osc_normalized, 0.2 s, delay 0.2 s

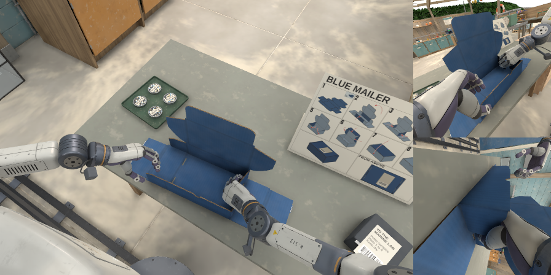R 470 -173 803, 73 -1 -68, 2 100 0, 0, tips 13 43 122, 16 55 125, 4 53 126, -12 51 121, -27 51 109. L 373 95 894, -7 -48 -87, -84 50 -21, 40, tips 15 -19 125, 21 -74 125, 4 -74 125, -12 -75 121, -28 -77 109. Base. Camera 137 -201 1656, 47 21 -86, 39 -92 -1

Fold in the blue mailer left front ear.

[0.000, 0.000, 0.000, 0.000, 0.000, 0.000, 0.99, 0.000, 0.000, 0.000, 0.000, 0.000, 0.000, 0.000, 0.000, 0.000, 0.000, 0.000, 0.000, 0.000, 0.000, 0.000, 0.078, -0.024, -0.129, -0.011, -0.002, -0.009, 0.18, 0.000, 0.000, 0.000, 0.000, 0.000, 0.000, 0.000, 0.000, 0.000, 0.000, 0.000, 0.000, 0.000, 0.000, 0.000, 0.000, 0.000, 0.000]
